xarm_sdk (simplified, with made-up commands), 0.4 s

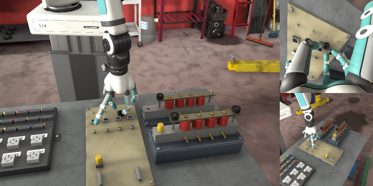R 356 258 905, 0 0 -100, 27 96 0, 31, tips 0 -24 147, 112 -36 129, 14 19 147, -14 19 146, -113 -37 129. Camera 1068 368 1477, -81 -5 -58, -6 100 1
arm.set_servo_cartesian([356.4, 258.2, 905.0, 179.7, -0.1, 164.5])
arm.set_gripper_position(167)
arm.move_thumb(0.0, -23.6, 146.7)
arm.move_index(112.5, -36.5, 129.4)
arm.move_middle(13.9, 19.2, 146.7)
arm.move_ring(-13.6, 18.8, 146.4)
arm.move_little(-113.2, -36.6, 128.8)

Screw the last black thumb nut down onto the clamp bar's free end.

arm.set_servo_cartesian([356.2, 258.0, 887.1, 179.7, -0.1, 164.5])
arm.set_gripper_position(152)
arm.move_thumb(0.0, -21.6, 146.8)
arm.move_index(112.9, -36.6, 129.7)
arm.move_middle(13.0, 17.2, 146.7)
arm.move_ring(-12.6, 17.8, 146.4)
arm.move_little(-112.5, -36.8, 128.4)
